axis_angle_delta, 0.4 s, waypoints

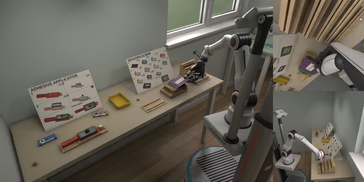R 542 124 89, -21 95 -23, -4 -24 -97, 0, tips 23 56 177, 34 74 179, 9 76 177, -14 61 79, -31 59 72. Base. Camera -716 944 924, 80 -25 -54, -32 -95 -4

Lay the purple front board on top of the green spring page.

position: -0.3 0.3 -0.7; rotation: 0.67 -0.73 -0.16 2.5; gripper: 0.0; thumb: -0.2 1.2 -0.4; index: -0.3 -0.9 -0.4; middle: 0.0 -0.4 -0.2; ring: 0.0 0.0 0.0; little: 0.1 0.0 0.0
base: 0.0 0.0 0.0
